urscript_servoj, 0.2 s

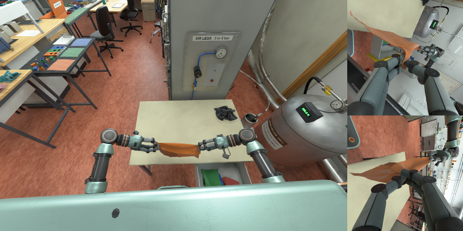R joints -14 27 102 89 -84 -86, 345 -162 1028, -1 88 -47, 8 47 88, 0, tips 0 -5 146, 12 -1 145, -12 6 149. L joints -9 10 107 72 -94 117, 357 74 1049, -5 -88 -47, 32 -46 83, 0, tips 0 4 145, 12 -1 147, -12 -2 147. Torso joints 916. Base. Head -3 55. Camera 124 -4 1666, 57 -3 -82, -5 -100 0
servoj([-0.2381, 0.4782, 1.7800, 1.5481, -1.4708, -1.4932]) # right
rq_move(255) # right
set_thumb([0.000, -0.005, 0.146]) # right
set_index([0.012, -0.001, 0.145]) # right
set_middle([-0.012, 0.006, 0.149]) # right
servoj([-0.1563, 0.1670, 1.8628, 1.2494, -1.6383, 2.0372]) # left
rq_move(255) # left
set_thumb([0.000, 0.004, 0.145]) # left
set_index([0.012, -0.001, 0.147]) # left
set_middle([-0.012, -0.002, 0.147]) # left
set_torso([0.916])
set_base([0.000, 0.000, 0.0000])
set_head([-0.0512, 0.9602])

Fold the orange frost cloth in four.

servoj([-0.2419, 0.4964, 1.8091, 1.5630, -1.4656, -1.4670]) # right
set_thumb([0.000, 0.020, 0.131]) # right
set_index([0.012, -0.016, 0.137]) # right
set_middle([-0.012, -0.019, 0.136]) # right
servoj([-0.1543, 0.1724, 1.8920, 1.2572, -1.6469, 2.0656]) # left
set_thumb([0.000, -0.019, 0.131]) # left
set_index([0.012, 0.018, 0.136]) # left
set_middle([-0.012, 0.019, 0.136]) # left
set_torso([0.907])
set_base([0.000, 0.000, -0.0006])
set_head([-0.0531, 0.9607])
